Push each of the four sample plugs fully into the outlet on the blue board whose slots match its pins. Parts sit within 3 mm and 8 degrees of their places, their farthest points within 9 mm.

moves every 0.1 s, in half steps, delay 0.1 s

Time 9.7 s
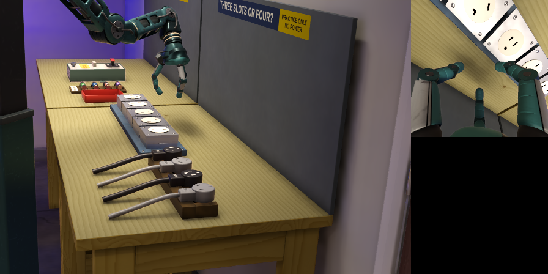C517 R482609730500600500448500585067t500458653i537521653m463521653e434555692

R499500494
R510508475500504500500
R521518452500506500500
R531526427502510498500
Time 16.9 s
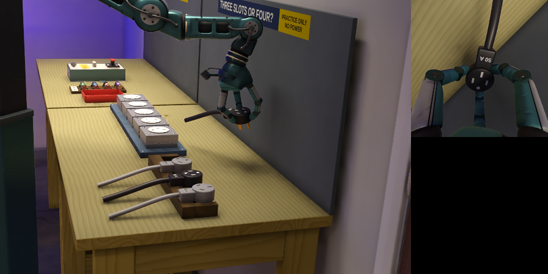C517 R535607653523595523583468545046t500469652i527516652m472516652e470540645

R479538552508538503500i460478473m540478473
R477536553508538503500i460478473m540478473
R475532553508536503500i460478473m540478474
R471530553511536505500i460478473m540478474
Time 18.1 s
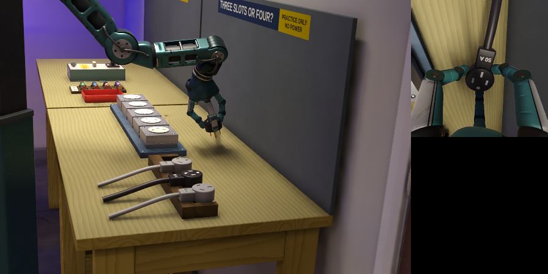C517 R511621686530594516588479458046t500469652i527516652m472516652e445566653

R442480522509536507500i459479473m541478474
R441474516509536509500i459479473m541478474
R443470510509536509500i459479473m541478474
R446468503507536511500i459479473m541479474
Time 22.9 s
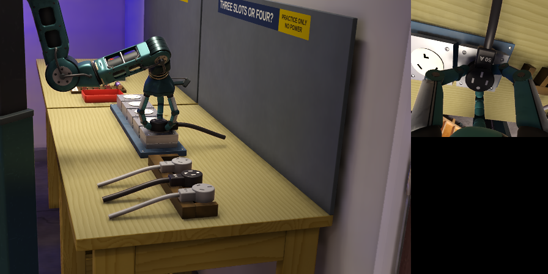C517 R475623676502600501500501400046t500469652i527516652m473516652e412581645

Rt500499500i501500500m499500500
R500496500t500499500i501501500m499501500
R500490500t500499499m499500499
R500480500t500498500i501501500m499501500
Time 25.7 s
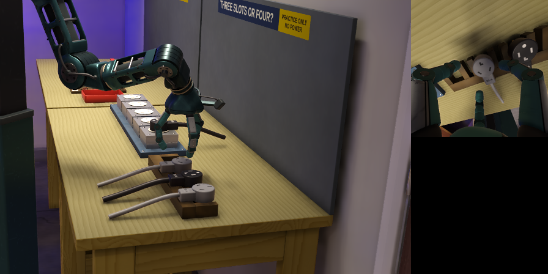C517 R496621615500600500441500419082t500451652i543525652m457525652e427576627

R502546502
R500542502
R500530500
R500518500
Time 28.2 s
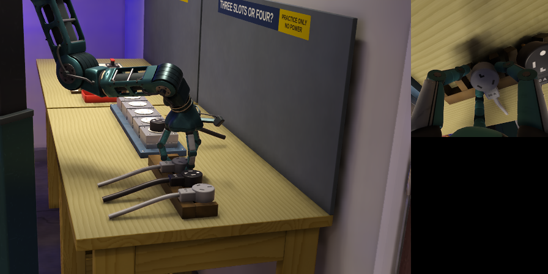C517 R496631615500600500441500419051t500473653i536521653m472516653e426576628

Rt500506499m506497499
Rt500505500i499499500m506496499
Rt500501500m503498499
Rt500513494i481489494m518489492
Rt500525486i465480484m533481480
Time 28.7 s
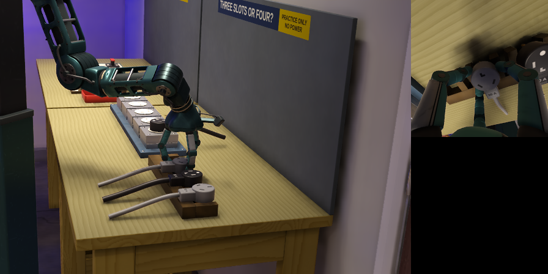C517 R496631615500600500441500419047t500477653i536521653m474515653e426576628

Rt500533480i456475474m542476469
Rt500531481m541477470
R500492500t500530482m540477471
R500482500
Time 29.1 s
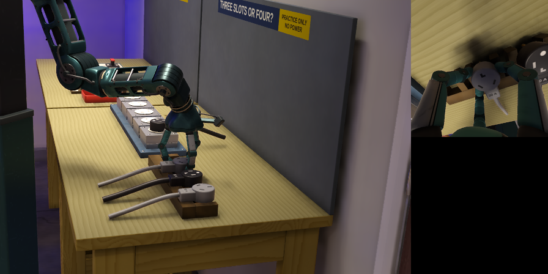C517 R496631615500600500441500419044t500479651i536521652m475514652e426576628

R500462500
R500440500
R500444500
R500470500
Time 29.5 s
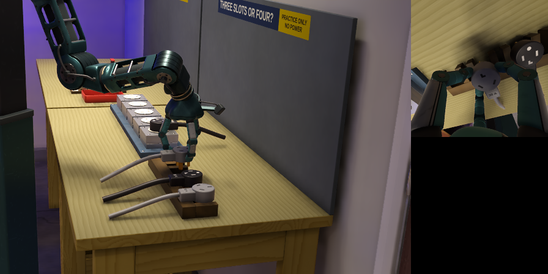C517 R496620615501600500441501419044t500479651i536521652m475514652e426576628

hold
hold
hold
R492490525m540478471
R481480552m540478471
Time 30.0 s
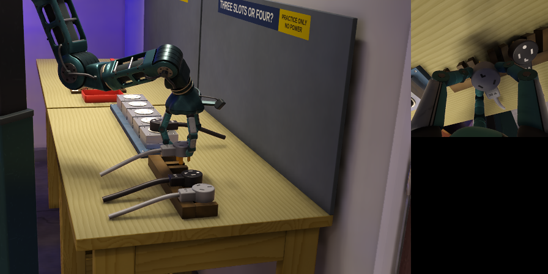C517 R496619616501600500441500419044t500479651i536521652m475514652e426576628

R474474577m540478472
R469470594498500502500i456475475m540479472
R466468600i456475475m541479472
R466468600i456475475m541479472
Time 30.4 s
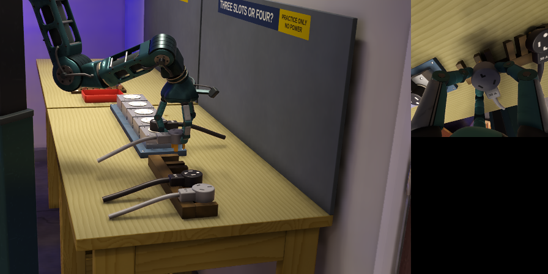C517 R491614633500600499441499419044t500479651i536521652m475514652e419579636

R468468600i456475475m541479472
R468470600500498502500i456475475m541479472
R468474600i456475475m541479472
R466476602i456475475m541479472
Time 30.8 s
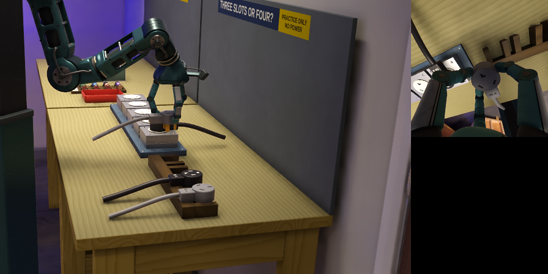C517 R482606658500600499442499419044t500479651i536521652m475514652e414581642

R466480602t500529483i456475475m541479472
R466486602500500502500i456475475m541479472
R466496602i456476475m541479472
R468506602m541480472
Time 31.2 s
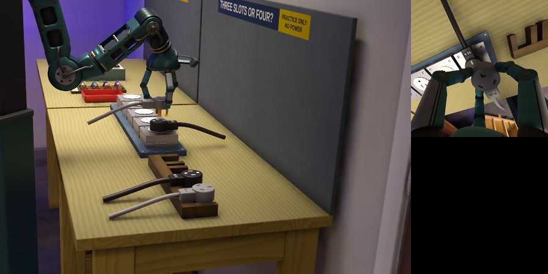C517 R475604681499600498442498419044t500479651i536521652m475514652e412581648

R468520600m541480472
R469532594500498500500m541480472
R475536575i456476475m541480472
R483530554i456476475m541480472
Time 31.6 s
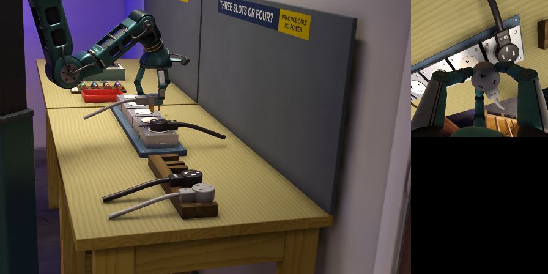C517 R469609699499600498443498418044t500479651i536521652m475514652e411581652

R491518527i456476475m541480472
Ri456476475m541480472
Rm541480471
Rm541480471
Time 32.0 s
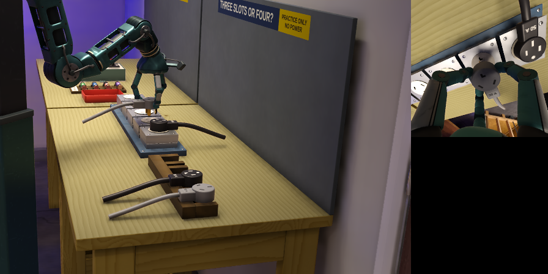C517 R467612704499600498442498418044t500479651i536521652m475514652e410581653

Ri456476474m541480471
Ri456476474m541481471
R500506502i456476474m542481471
R502516502498500502500i456476474m542481471
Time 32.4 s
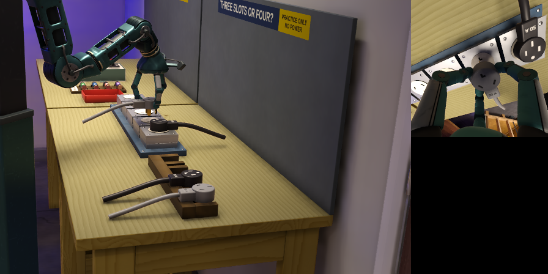C517 R467613704499600498442498418044t500479651i536521652m475514652e410581653

R502522502i456476474m542481471
R500516500i456476474m542481471
R498514500i456476474m542481471
R500512500i456476474m542481471
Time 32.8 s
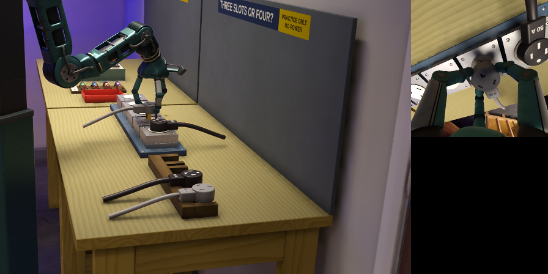C517 R467617705499600497443497418044t500479651i536521652m475514652e409581652

R500510500t501529483i456476474m542481471
Ri456476474m542481472
Ri455476474m542481472
Ri456476474m542481471
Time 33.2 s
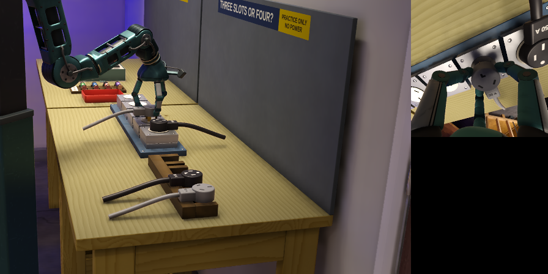C517 R467618704499600498443497418044t500479651i536521652m475514652e409581652

Ri456476474m542481471
R500502500i456476474m542481471
R500510500t501528484i456476474m542481472
R500518500t501528484i456476474m542481472
R500524500t501528484i456476475m542481472
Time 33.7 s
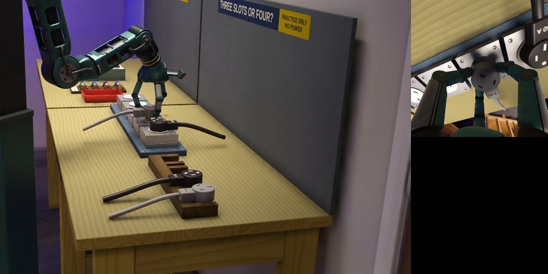C517 R467620704499600498442497418044t500479651i535520652m475514652e409581652

R500526500t501528484i456476475m542481472
R498528500t501528484i457476475m542482472
R500528500t501528484i457476475m542482472
R500522500t500530482i457475476m540477471
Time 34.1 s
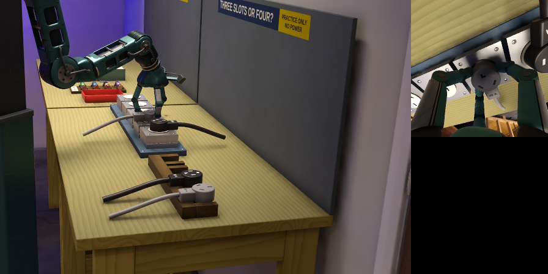C517 R467623704499600498442498418043t500479651i536521652m475514652e408581651

R500514500
R500502500
R500496500
R500496500
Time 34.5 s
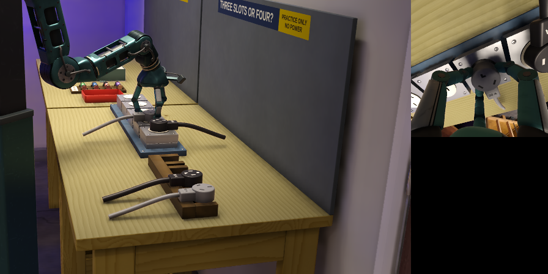C517 R467623704498600497442497418043t500479651i536521652m475514652e408581651

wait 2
R500498500500500500500t500516493i476486492m522487489
R500500500t500501500i499500500m501500500
Rt500499500i501500500m499500500
Rt500499500i501500500m499500500
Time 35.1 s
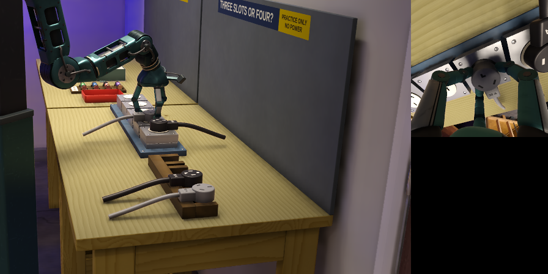C517 R467623704499600498442497418048t500477652i538522652m473515653e408581651

R500500500t500499500i501500500m499500500
R500498500t500498500i501501500m499501500
R500490500t500485500i507504500m492505500
R500480500t500478500i512507500m487508499
R500466500t500477501i515508500m484509500
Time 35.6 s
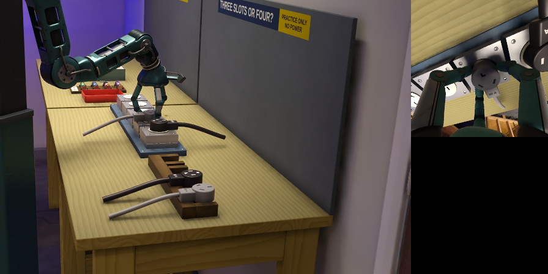C517 R467621704499600498442497418067t500463652i544525653m467519653e408581652

R500458496500502500500i509505500
R506464479500510500500t500493500i503502500
R514476456500518500500i499499500
R523482427500524500500i497498500
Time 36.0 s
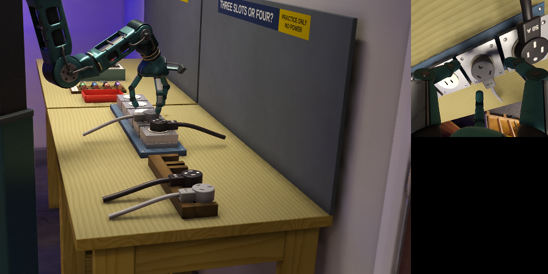C517 R468614701499600498438498421091t500449653i552530653m456525653e409581651

R531486406500528500500i496498500
R534492396500528500500i496498500
R534498394500524498500i496498500
R532500396498522498500i496498500
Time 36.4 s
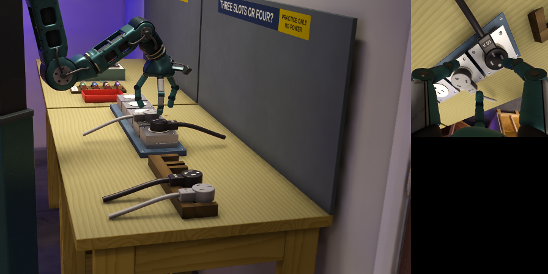C517 R476611678499600499422499437088t500449652i548528653m456526653e407582646

R532502396498522500500i497498500
R534506396498522500500
R534506396500522498500
R534506394500522498500
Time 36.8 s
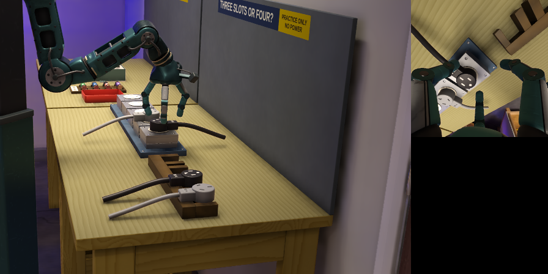C517 R483612655499600500413499451086t500449652i545526653m456526653e408582642

R534508394498522500500
R534508396498520500500
R532508398498520498500
R532508396498522498500
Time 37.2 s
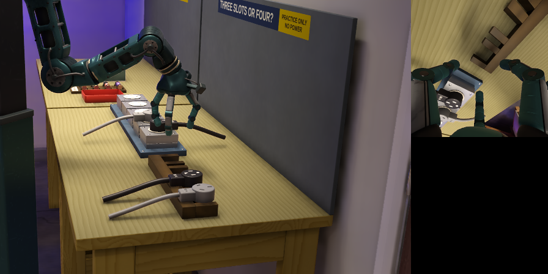C517 R489613635499600500407499463086t500449652i545526653m456526653e414581638

R534508396500522498500
R534508396500520500500
R534510396498520500500
R534510396498520498500
